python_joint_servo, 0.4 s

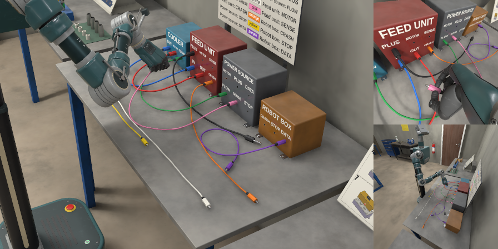R joints 28 28 -55 112 7 -96 121, 497 -45 111, 23 39 -89, 55 -81 -21, 1, tips 18 35 106, 19 58 107, 6 45 63, -11 43 55, -22 42 50. Torso joints 808. Base. Camera -196 -1547 989, 39 72 -57, 88 -48 0
arm.servo_j([0.495, 0.486, -0.965, 1.959, 0.129, -1.675, 2.116])
arm.gripper.move(0.001)
arm.move_thumb(0.018, 0.035, 0.106)
arm.move_index(0.019, 0.058, 0.107)
arm.move_middle(0.006, 0.045, 0.063)
arm.move_ring(-0.011, 0.043, 0.055)
arm.move_little(-0.022, 0.042, 0.050)
torso.move(0.808)
base.move(0.000, 0.000, 0.000)

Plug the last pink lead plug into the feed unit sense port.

arm.servo_j([0.555, 0.452, -0.814, 1.793, 0.166, -1.786, 2.262])
arm.gripper.move(0.000)
arm.move_thumb(0.019, 0.045, 0.101)
arm.move_index(0.020, 0.048, 0.101)
arm.move_middle(0.006, 0.045, 0.062)
